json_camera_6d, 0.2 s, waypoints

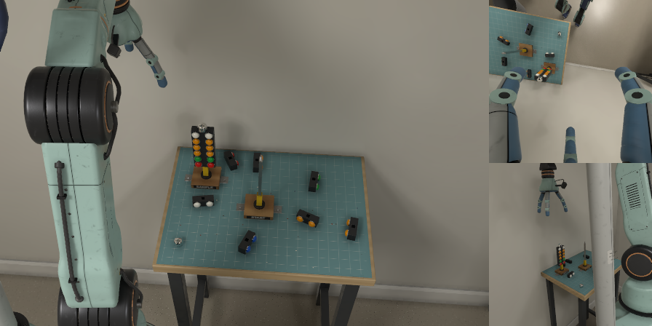R -239 -189 1102, 0 66 75, -91 -31 28, 142, tips 0 -82 147, 71 41 147, -71 41 147. Base. Camera 1149, 0 -66 -75
{"arm": {"position": [-0.239, -0.189, 1.102], "rotation": [-0.417, 0.683, -0.600, -0.909, -0.314, 0.275], "gripper": 0.142, "thumb": [0.000, -0.082, 0.147], "index": [0.071, 0.041, 0.147], "middle": [-0.071, 0.041, 0.147]}, "base": [0.000, 0.000, 0.000]}

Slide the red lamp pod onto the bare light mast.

{"arm": {"position": [-0.237, -0.189, 1.104], "rotation": [-0.409, 0.685, -0.602, -0.912, -0.308, 0.270], "gripper": 0.141, "thumb": [0.000, -0.075, 0.147], "index": [0.065, 0.038, 0.147], "middle": [-0.065, 0.038, 0.147]}, "base": [0.000, 0.000, 0.000]}
